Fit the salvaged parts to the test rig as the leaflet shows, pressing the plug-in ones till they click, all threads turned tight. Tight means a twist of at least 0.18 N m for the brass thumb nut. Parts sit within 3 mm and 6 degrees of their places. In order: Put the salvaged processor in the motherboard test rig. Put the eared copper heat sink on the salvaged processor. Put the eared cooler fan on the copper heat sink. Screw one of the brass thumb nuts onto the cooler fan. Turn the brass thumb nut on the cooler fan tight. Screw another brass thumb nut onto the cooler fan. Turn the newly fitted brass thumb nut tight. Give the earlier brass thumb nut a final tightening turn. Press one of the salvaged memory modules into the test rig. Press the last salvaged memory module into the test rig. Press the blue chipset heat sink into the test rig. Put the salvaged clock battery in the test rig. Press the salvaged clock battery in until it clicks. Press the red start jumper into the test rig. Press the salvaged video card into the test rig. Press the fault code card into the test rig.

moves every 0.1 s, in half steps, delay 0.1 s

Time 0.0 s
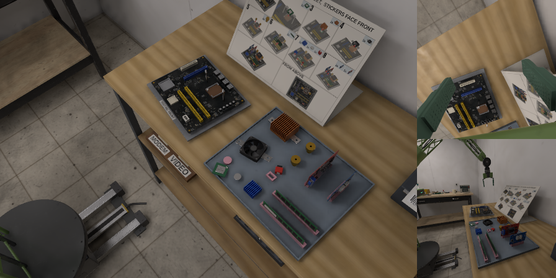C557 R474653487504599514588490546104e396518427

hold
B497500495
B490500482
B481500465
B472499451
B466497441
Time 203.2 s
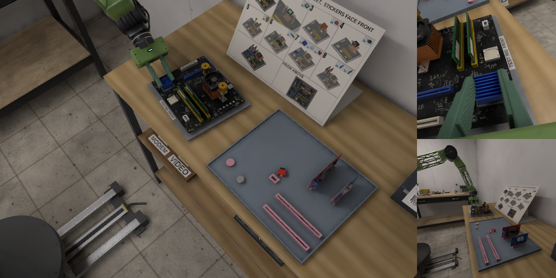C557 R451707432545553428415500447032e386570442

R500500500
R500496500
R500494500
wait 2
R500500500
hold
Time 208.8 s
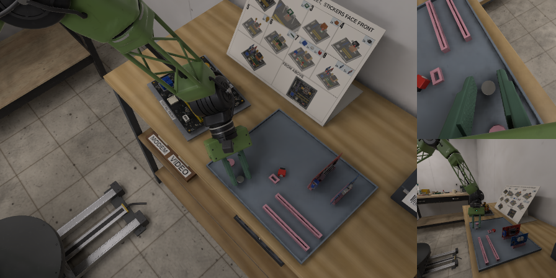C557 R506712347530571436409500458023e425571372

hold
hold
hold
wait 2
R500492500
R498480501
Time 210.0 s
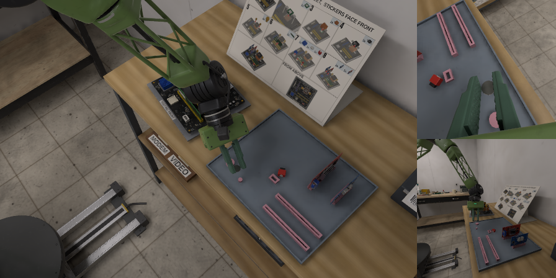C557 R501699353531571436410500456018e418558377

R432492596501496502500
R427500601499496503500
R426500602500496500500
R427500601500494500500
R427500601
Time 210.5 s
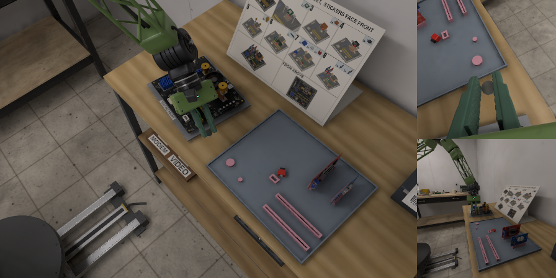C557 R482697381534571438412501452018e407552398

R427500601500496500500
R427502601500494500500
R430506597501494502500
R438516588501496502500
R454530564
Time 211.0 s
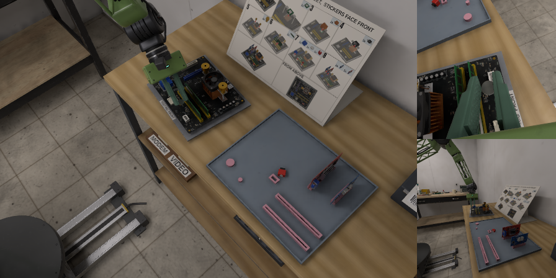C557 R464698406537571440415501448018e396550415

R471542538
R489538516
R497524506500498500500
R498512501
R500504500
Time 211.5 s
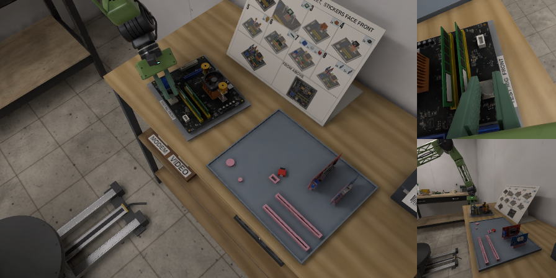C557 R457707416538571440415500447018e394557425

hold
hold
R502504499
R503508498
R502510499
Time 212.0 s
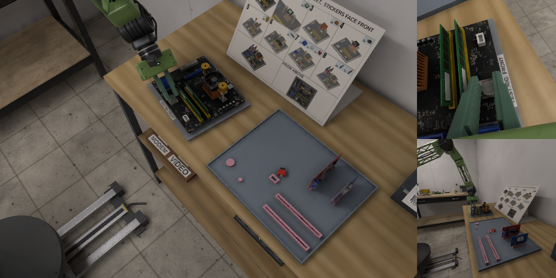C557 R457707416538571440416500446018e394558425

R500510500
hold
hold
hold
R500500500500500500510
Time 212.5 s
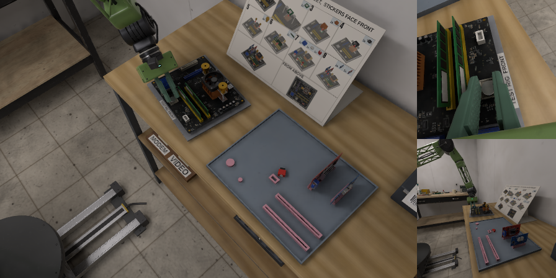C557 R457709416538571440416500446018e394559425

R500500500500500500506
hold
hold
hold
R501492497
R502486496
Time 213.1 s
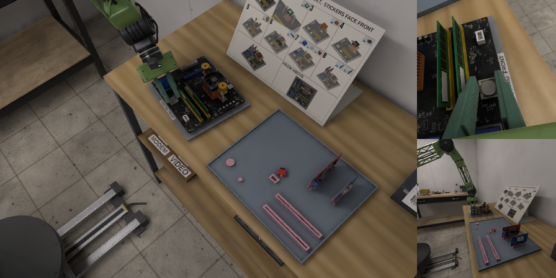C557 R457708416538571440416500446024e394559425

hold
R500496500
hold
hold
R502500499500500500476
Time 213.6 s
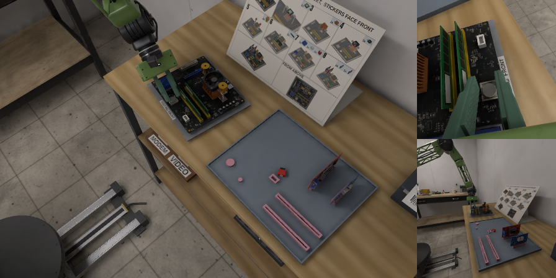C557 R457707415538571440416500446024e394557424

hold
R500500500
hold
hold
hold
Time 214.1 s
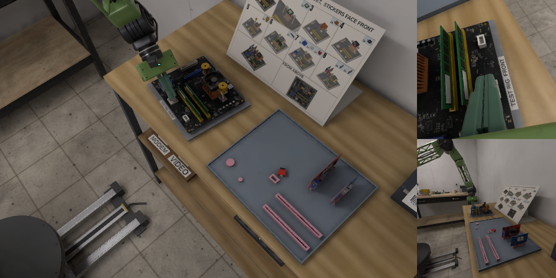C557 R458707415538571440416500446000e394557424

R500502500
R500506500
R500510500
R500514500
R500516500
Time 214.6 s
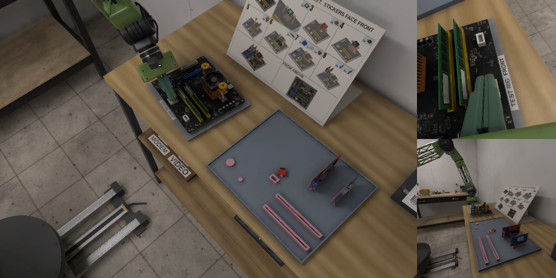C557 R458709415538571440415500447000e395559425

R500516500
R500520500
hold
R502516499
R502502499
R502488499
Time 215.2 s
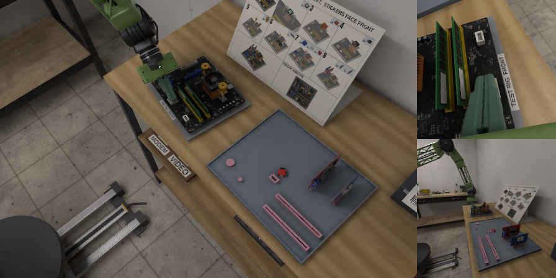C557 R458709415538570440415500447000e395560425

R500484500
hold
hold
hold
R500486500
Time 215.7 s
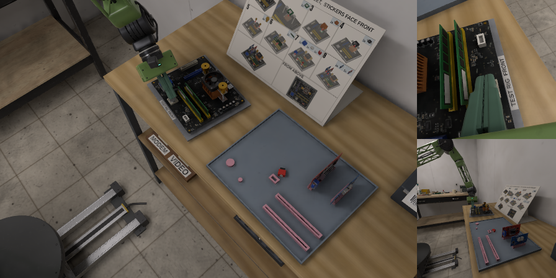C557 R458707415538571440416500446000e394558425

R500472500
R500464500
R500468500
R500482500
hold
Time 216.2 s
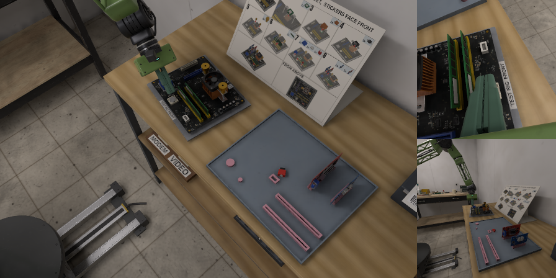C557 R458700415538571440416500446000e392552423

hold
hold
hold
B500500495
B500500482
B500500464
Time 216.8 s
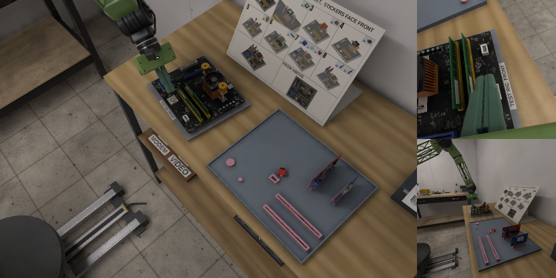C557 R458700413537571440415500447000e394552420

B500500450
B500500443
B500500444
B500500453
B500500467
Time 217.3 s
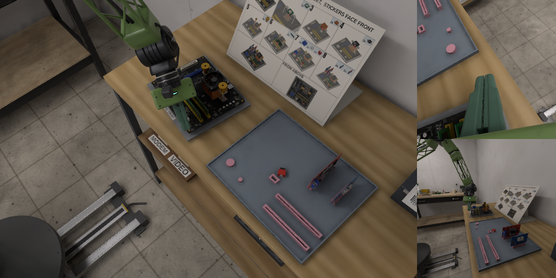C557 R472700372525571434406500465000e410552390

B500500485
hold
hold
hold
hold
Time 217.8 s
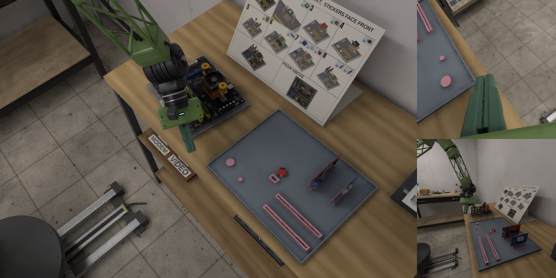C557 R474700363522571433405500469000e412552386

hold
R500488500500500500531
R500476500500502500500
R503464498502508496500
R508462498508518493500
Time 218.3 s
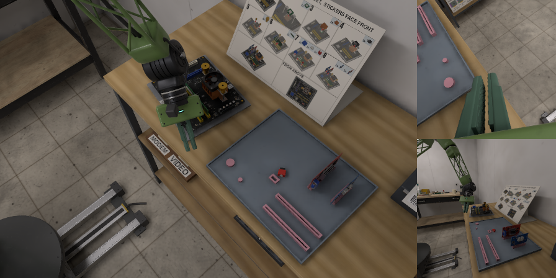C557 R474695363521571433404502471020e410548385

R516472495513534487500
R520492495518546483500
R525508495521554481500
R525510495522558482500
R526508494522558482500
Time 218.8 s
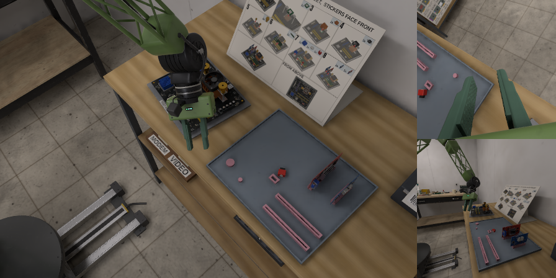C557 R479693361504580440403518517031e413548378

R527510495522558482500
R526510496522558482500
R527510498521558485500
R528510500522558487500
R528510500522558489500
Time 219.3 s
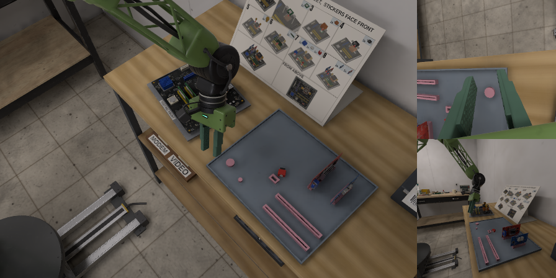C557 R487695361489591460432523570031e418553367

R530508499522558489500
R530510499523558491500
R528508500522558494500
R531508501520558495500
R531508501521558497500
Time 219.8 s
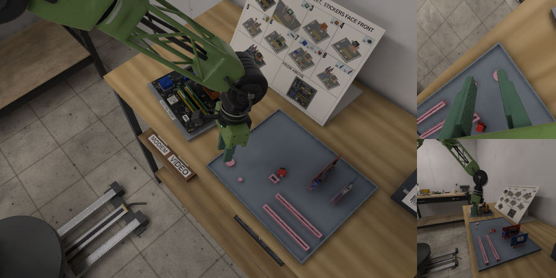C557 R495698361481597487482509598031e424558355

R531508501522558498500
R533506501523558500500
R532506502524556502500
R532506499524556505500
R533504501522556506500
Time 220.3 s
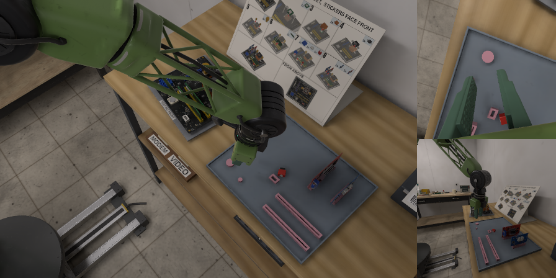C557 R504699361481596519537489592031e428564342

R533504501523556507500
R533504501526554508500
R537504499525554511500
R535502500526552512500
R535502500526552512500
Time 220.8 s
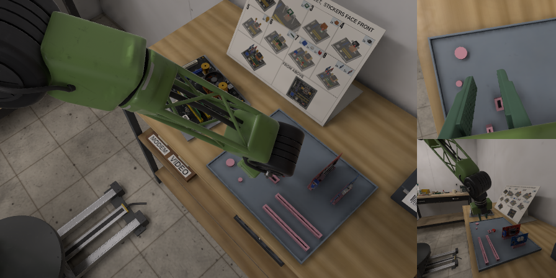C557 R514700361490587548579478557031e431571330

R537502499526552512500
R537502499527550514500
R536502497528548516500
R537502496529548518500
R537502496530546519500
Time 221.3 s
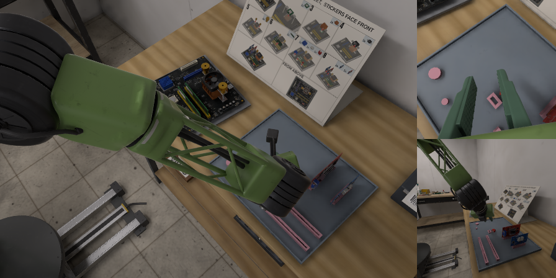C557 R525700361507572569598483508031e434578321

R536500497527544519500
R533502497526540517500
R523500496522530513500
R516502495514520508500
R507498500506510503500
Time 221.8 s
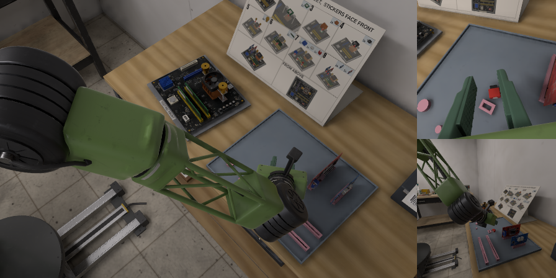C557 R533700359522558579596499474031e435584316

hold
hold
hold
R500516500
R501534502
R501550502
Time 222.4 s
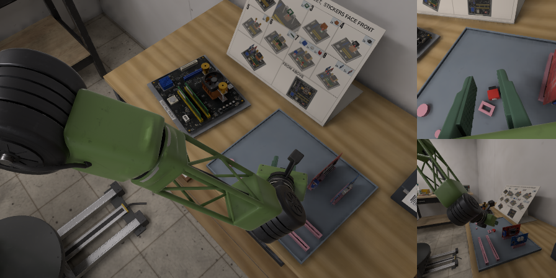C557 R533702360523557579596500473031e436587316

R501554502500502500500
R503540501
R500524500
hold
R500502500
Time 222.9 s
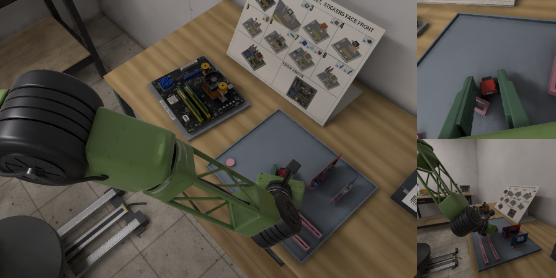C557 R533713360523557579596500472031e438594316

hold
hold
R500500500500500500469
hold
hold
hold
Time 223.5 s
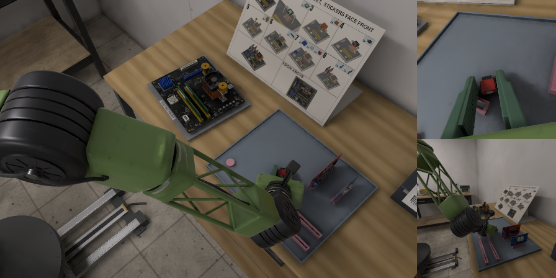C557 R533713360523557579596500472019e438594316

hold
hold
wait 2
R500496500
R500490500
R500474500
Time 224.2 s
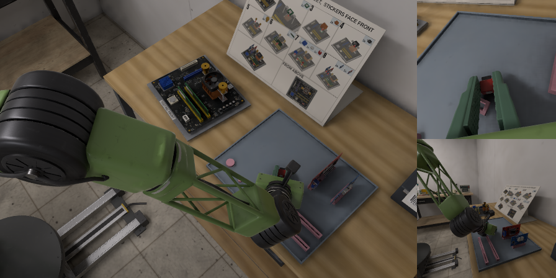C557 R533713360523557579596500472018e438594316

R497460502
R485446506495496499500
R473444514485490495500
R461462521472482491500
R451486524460476487500
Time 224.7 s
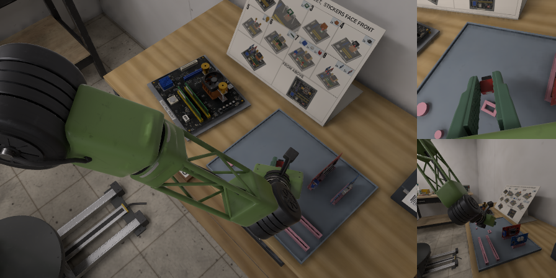C557 R529700362521563575597495477018e433577320

R445502525455470483500
R443506525451464480500
R445510525451462480500
R447508524453460479500
R447506524456458477500
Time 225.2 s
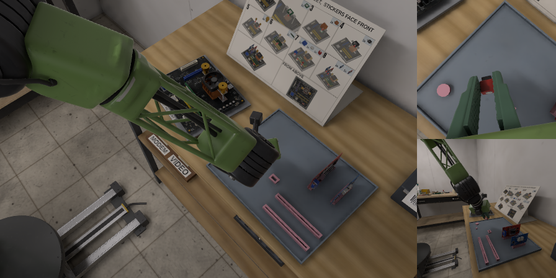C557 R514701369516586548596474514018e426559337

R448504526458456476500
R448504526458452476500
R450504525461452477500
R459502522468460482500
R468502517473470486500
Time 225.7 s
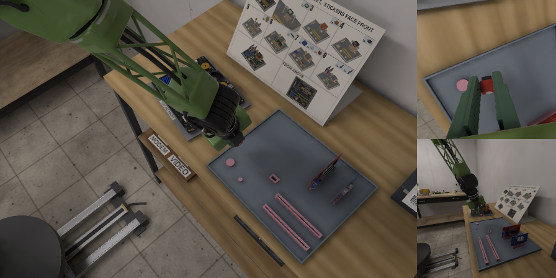C557 R501701376522595521572470562018e419547353

R473502514474474488500
R469500518476468486500
R461500525479456484500
R456500531482450481500
R457498533483452480500
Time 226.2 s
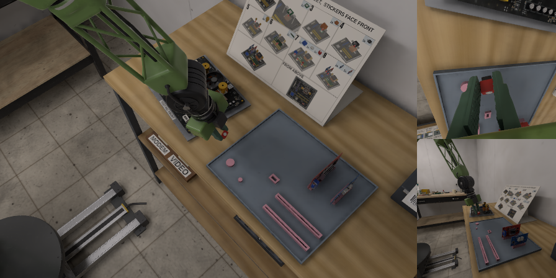C557 R491701382531595509541478588018e413542363

R458498532483454482500
R457500530481452483500
R457498530479450480500
R462498530485458483500
R470498525495466487500
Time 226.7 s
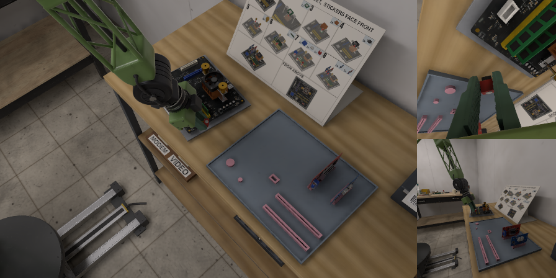C557 R479701391543589510493492599018e408538371

R474500522499470491500
R470500525501470490500
R464500530499462487500
R460502535498456485500
R465512528497464488500
